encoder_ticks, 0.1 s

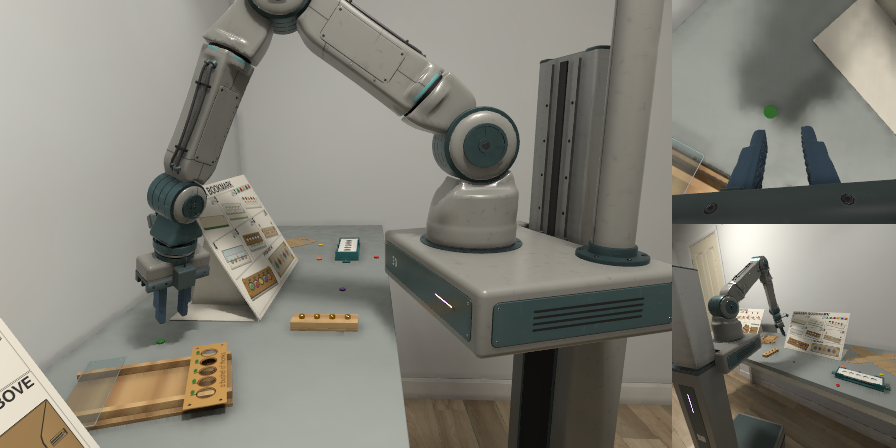R joints 13 47 6 110 -59 20 -80, 572 -126 63, 17 -26 -95, -81 -58 1, 30. Torso joints 616. Base. Camera 425 633 362, -20 -96 -20, -98 21 -3
2192,2579,2112,3296,1382,2281,1140,30,616,0,0,2048

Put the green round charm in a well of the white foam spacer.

2187,2612,2109,3260,1377,2274,1140,30,616,0,0,2048
